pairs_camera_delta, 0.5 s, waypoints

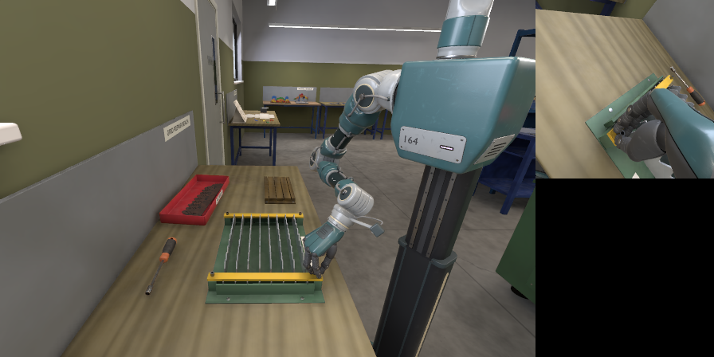R 141 258 682, -2 92 38, -91 14 -39, 0, tips 14 38 124, 24 51 125, 6 54 125, -10 43 56, -22 42 51. Base. Camera 553, 2 -93 -38

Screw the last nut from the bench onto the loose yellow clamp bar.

position x=+1 y=+1 z=-1 rotation rx=-0.5 ry=+39.9 rz=+16.9 grip=+1 thumb thumb_x=+2 thumb_y=+13 thumb_z=-5 index index_x=-2 index_y=-5 index_z=-2 middle middle_x=+0 middle_y=-5 middle_z=-2 ring ring_x=+0 ring_y=+0 ring_z=+0 little little_x=+0 little_y=+0 little_z=+0 | base forward=+0 left=+0 turn_left=+0.0
